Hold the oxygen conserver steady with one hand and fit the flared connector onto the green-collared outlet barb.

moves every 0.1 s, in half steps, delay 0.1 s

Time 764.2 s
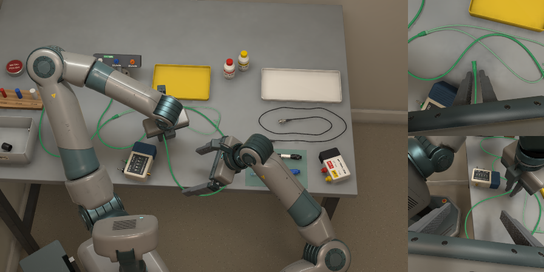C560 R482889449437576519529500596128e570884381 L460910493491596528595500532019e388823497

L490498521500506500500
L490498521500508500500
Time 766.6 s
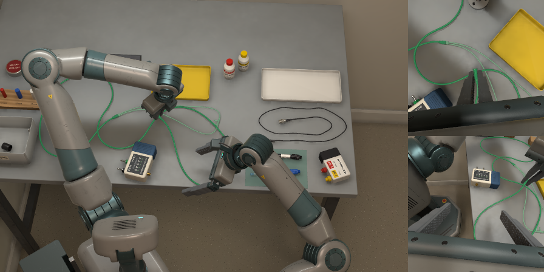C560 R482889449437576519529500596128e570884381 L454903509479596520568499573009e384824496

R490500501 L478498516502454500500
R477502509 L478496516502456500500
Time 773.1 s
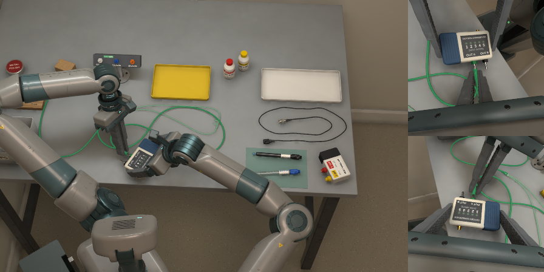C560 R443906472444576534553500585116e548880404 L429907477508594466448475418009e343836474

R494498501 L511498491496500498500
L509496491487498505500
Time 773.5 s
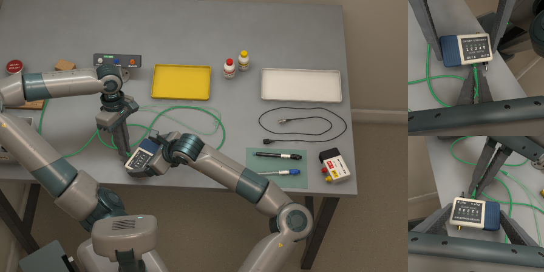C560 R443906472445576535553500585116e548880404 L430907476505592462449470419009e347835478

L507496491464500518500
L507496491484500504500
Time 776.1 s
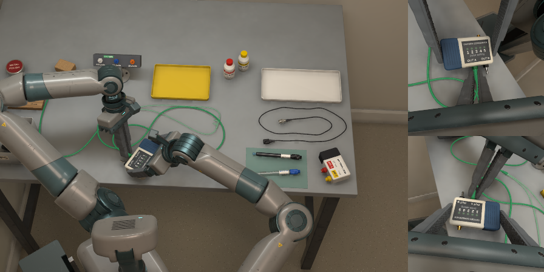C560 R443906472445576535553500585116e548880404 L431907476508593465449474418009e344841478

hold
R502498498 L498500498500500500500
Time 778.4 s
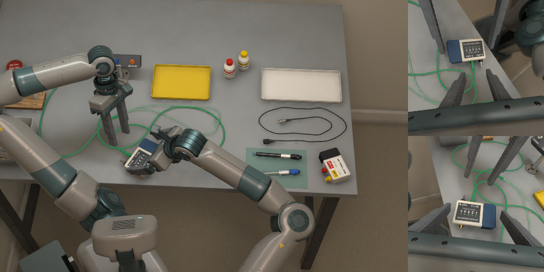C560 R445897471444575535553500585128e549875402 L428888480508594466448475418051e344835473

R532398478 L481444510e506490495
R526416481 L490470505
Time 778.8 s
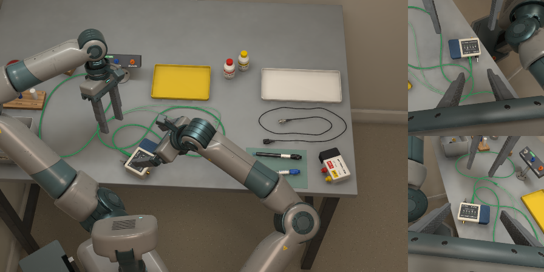C560 R451879467444575535553500585128e550865398 L424877483508594466448475419057e344833470

R504486496
hold
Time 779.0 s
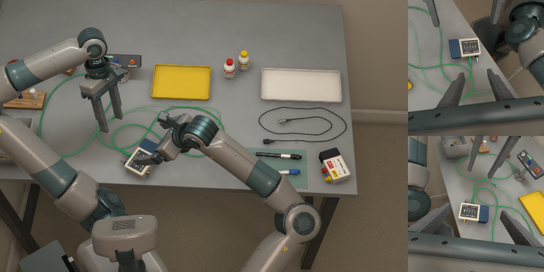C560 R452876466444576535553500585128e550863398 L424876483508594466448475419057e344833471

hold
hold
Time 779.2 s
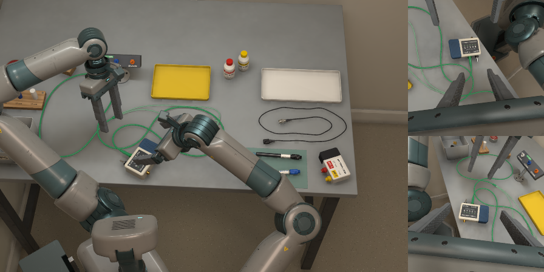C560 R452875466444576535553500585128e550863398 L424877483508594466448475419057e344833471

hold
hold
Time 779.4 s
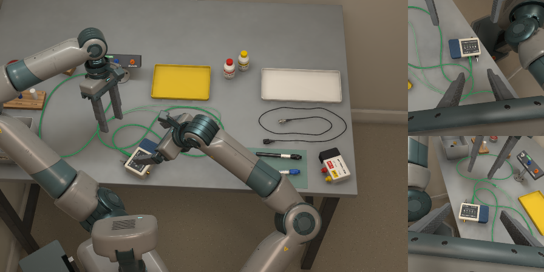C560 R452875466444576535553500585128e550863398 L424877483508594466448475419057e344833471

hold
hold
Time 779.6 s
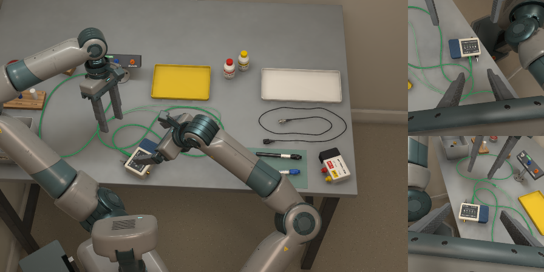C560 R452875466444576535553500585128e550863398 L424877483508594466448475419057e344833471

hold
hold
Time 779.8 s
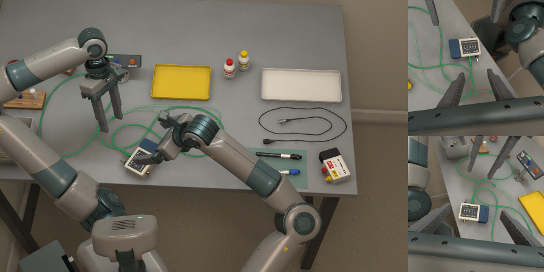C560 R452875466444576535553500585128e550863398 L424877483508594466448475419057e344833471

done
